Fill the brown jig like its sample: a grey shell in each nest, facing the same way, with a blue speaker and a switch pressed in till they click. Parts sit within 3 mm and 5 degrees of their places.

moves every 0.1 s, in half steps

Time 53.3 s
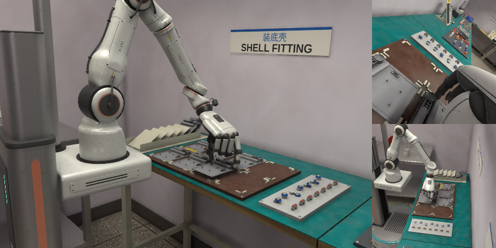C513 R536606549499600497573499432060t522511677i521621678m509564589r485561579l469560572e458461530

R499504498502498499500
R499510498
R499512498
R499512498
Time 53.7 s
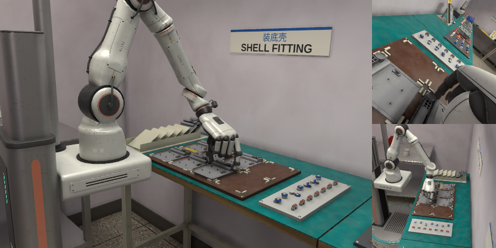C513 R536608549499600498574499432060t522511677i521621678m509564589r485561579l469560572e459461530

R499508498
R499506498
hold
hold
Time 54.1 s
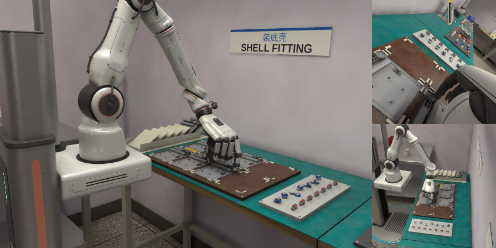C513 R536609549499600498574500432060t522511677i521621678m509564589r485561579l469560572e460462531

Rt501510500i501490500
R499500498t500499500i500499500
Ri500501500
R499496498t500498500i500501500
R499480498t500498500i500502500
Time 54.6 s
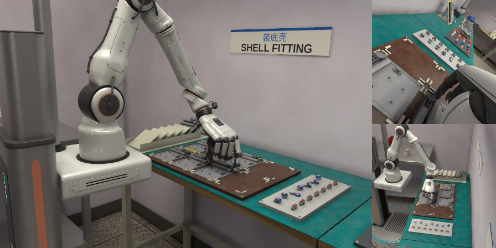C513 R536609549499600498574499432063t522509676i521623678m509564589r485561579l469560572e460462531

R498458501t500498500i500502500
R494430515502498499500t500492500i500508500m500498506r500500504l501497503
R488416533503500497500t500494500m500497510r500498505l500498504
R478428562506500495500t499496500i500505500m500498512r500497510l501497508
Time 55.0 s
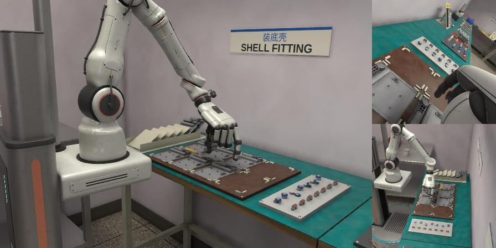C513 R535595552501600499574499433072t522503677i521630678m509562594r486560583l469558575e451458525

R470454586509500492500m500500509l501499505
R467476602510500490500m500501506r500500505
R464488607511500491500m500500504r500500503l500500502
R464494607511498491500r500500503l500500502
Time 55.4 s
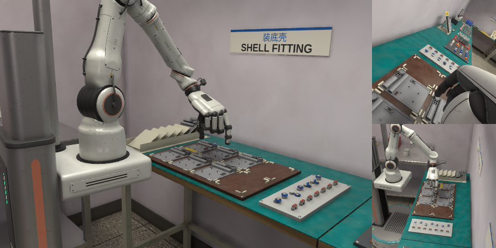C513 R529589573509599505574497432073t521502677i521631678m509562604r486558590l469556580e447458527

R465494606511498491500r500500503l500500502
R464494607512500493500r500500502l501500502
R464492607512500493500l501500502
R465492606511498491500r500499501
